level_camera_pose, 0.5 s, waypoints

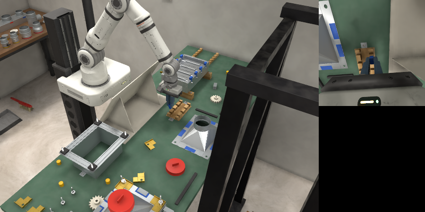R 47 978 1188, 0 100 0, -84 0 54, 11. Base. Camera 1051, -1 64 77, 100 1 0
R512744547500600500416500554011 B500500500

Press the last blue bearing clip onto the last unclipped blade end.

R517713581486599500415488552000
